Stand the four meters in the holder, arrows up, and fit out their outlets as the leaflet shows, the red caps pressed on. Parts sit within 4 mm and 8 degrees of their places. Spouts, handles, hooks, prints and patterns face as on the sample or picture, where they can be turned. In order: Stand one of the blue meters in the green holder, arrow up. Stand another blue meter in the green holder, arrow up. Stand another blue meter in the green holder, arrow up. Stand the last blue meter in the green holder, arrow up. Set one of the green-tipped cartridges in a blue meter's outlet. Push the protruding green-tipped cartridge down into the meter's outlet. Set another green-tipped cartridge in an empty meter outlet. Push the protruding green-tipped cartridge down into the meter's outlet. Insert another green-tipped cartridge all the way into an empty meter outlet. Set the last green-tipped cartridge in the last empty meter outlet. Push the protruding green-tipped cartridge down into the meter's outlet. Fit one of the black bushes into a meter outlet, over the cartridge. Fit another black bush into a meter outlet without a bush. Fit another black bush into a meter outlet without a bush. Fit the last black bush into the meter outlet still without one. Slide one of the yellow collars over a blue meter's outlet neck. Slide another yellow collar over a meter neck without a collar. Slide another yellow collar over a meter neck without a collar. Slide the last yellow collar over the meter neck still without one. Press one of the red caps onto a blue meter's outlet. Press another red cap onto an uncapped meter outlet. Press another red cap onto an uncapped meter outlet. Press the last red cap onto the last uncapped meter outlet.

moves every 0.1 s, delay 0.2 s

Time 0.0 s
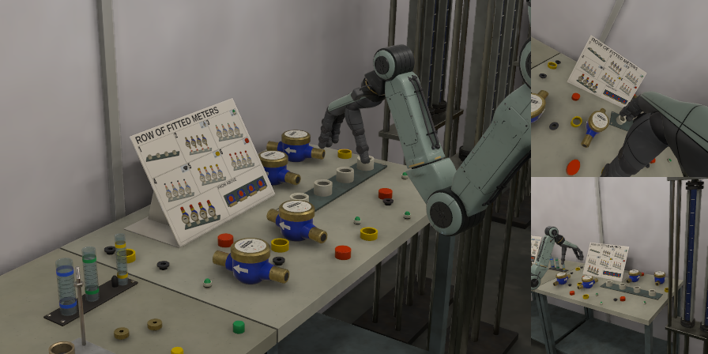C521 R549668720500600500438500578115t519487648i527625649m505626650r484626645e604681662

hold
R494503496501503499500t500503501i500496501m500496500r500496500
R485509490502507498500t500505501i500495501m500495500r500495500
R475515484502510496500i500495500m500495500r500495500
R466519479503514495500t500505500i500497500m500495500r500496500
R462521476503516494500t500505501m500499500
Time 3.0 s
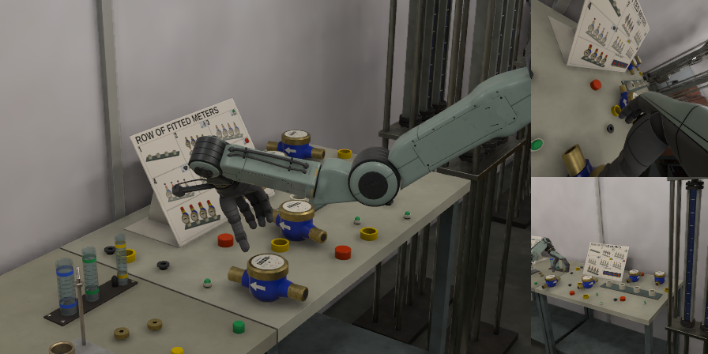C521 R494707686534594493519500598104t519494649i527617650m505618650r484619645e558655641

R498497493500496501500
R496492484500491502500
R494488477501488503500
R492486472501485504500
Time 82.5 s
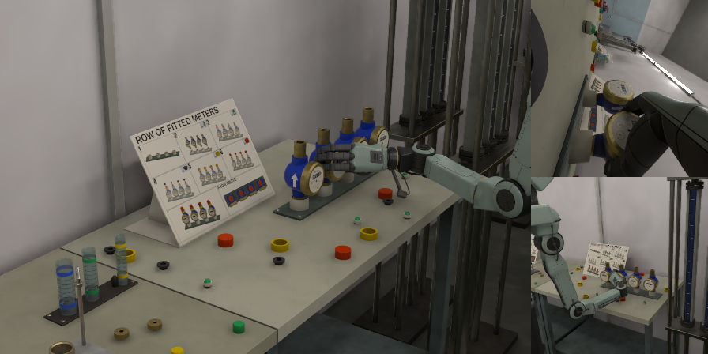C521 R548713807415528545447456428076t516510648i530601650m505607650r484602646e661705736

Rt498501500i499500500m500502500r500502500
Rt498497500i500504500m500505500r500505500
Rt501496500i498507500r500506500
R500500499t503496500i497507500m500502500
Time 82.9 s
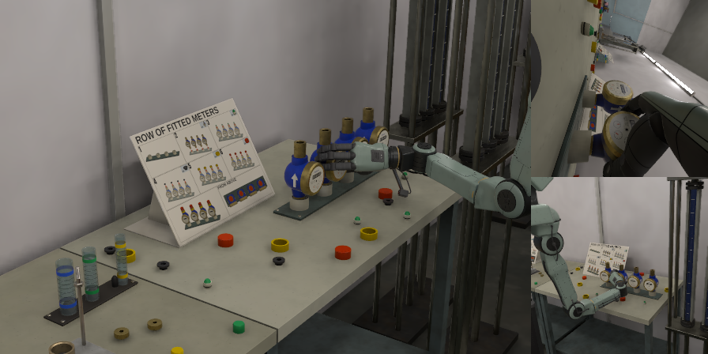C521 R548713807415529545447456428080t516507648i530604650m505609650r484604645e661705735

Rt504497500i498503500
R502500498t504494500i499503500m500503500r500504500
R504499497t502493500i500506500m500507500r500507500
R505499497t500494500i500506500r500508500
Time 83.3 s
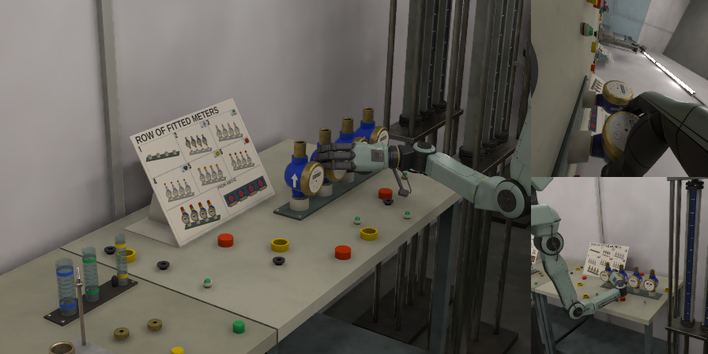C521 R548713807416529545446456428091t518502648i527611650m505613650r484610645e662705735

R505499497i500504500m500503500r500505500
R504499497m500499500
R503499498m500499500
R501499499
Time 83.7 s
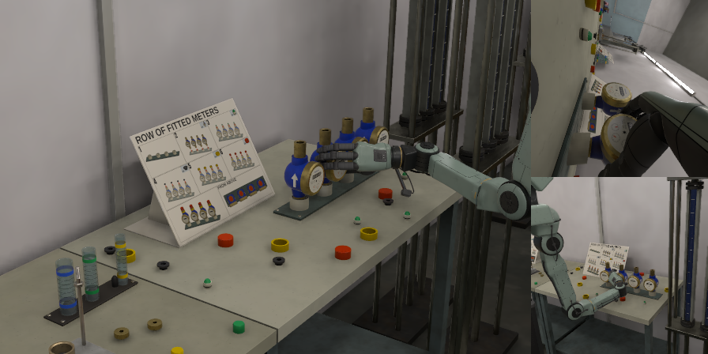C521 R550712805416530545446456428104t520495648i527617650m505619650r484618645e663705734

hold
hold
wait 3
R500501500
hold
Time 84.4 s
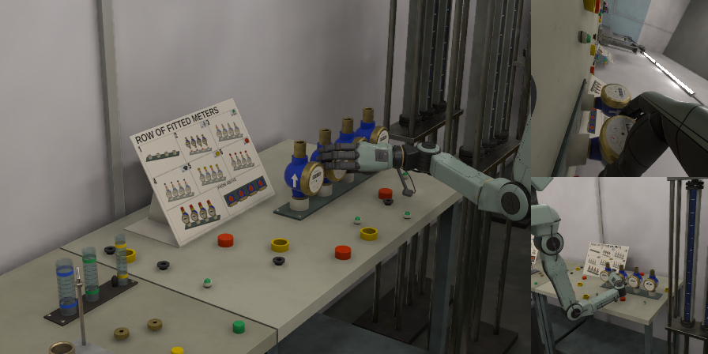C521 R551712805416530545446456428104t519495648i527618650m505618650r484618645e663705733

hold
hold
R507497495
R514493490
R520488486
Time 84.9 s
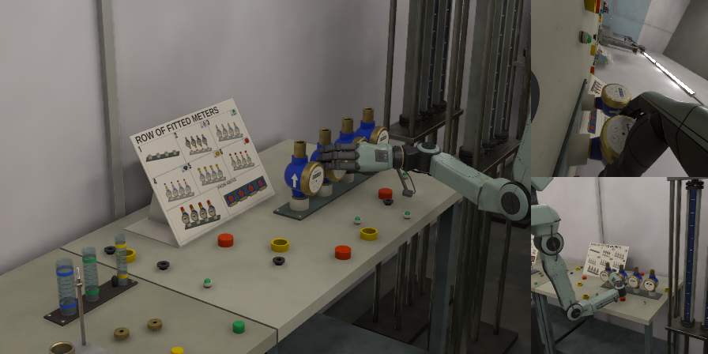C521 R551712805416530545446456428104t519495648i527618650m505618650r484618645e663705733

R523485484
R520487486
R513491490
R506496496
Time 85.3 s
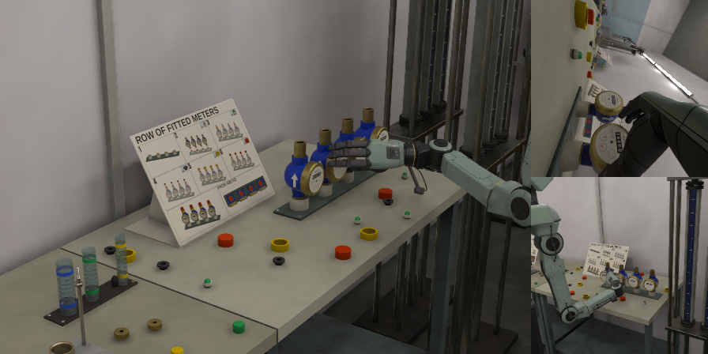C521 R559707799416530545446456428104t519495648i527618650m505618650r484618645e669706726

hold
R500500500
hold
hold
